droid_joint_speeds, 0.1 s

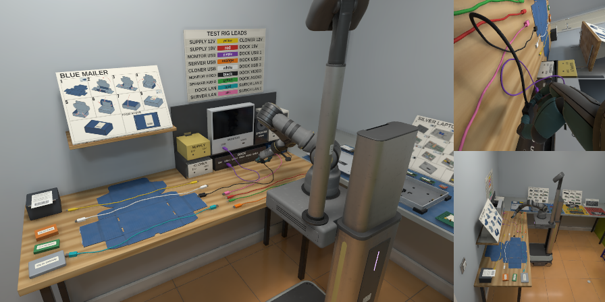R joints -33 61 -60 119 -56 -74 3, 511 -57 62, 53 -21 -82, 36 93 -1, 9, tips 14 24 91, 15 53 91, 5 38 53. Torso joints 578. Base. Camera -619 847 753, 79 -47 -40, -52 -86 -1

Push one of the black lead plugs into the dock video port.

[0.34, 0.42, 0.22, -0.99, -0.25, -0.11, 0.06, 1.00, 0.000, 0.000, 0.000, 0.000, 0.000, 0.000, 0.000, 0.000, 0.000, 0.000, 0.000, 0.000, 0.00]
